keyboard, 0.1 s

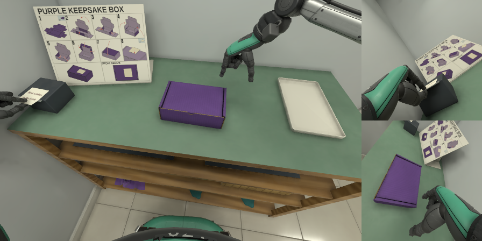R 183 328 444, 14 99 -9, -84 17 52, 59, tips 15 -5 124, 15 94 127, 6 43 74, -10 40 66, -21 39 59. L -550 385 381, 14 57 81, -10 82 -57, 0, tips 15 -36 123, 17 -49 125, 6 -43 68, -10 -40 60, -21 -40 55. Base. Head 3 47. Camera 470, 0 79 61, 100 0 0

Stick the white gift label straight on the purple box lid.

L> middle 1 0 -1
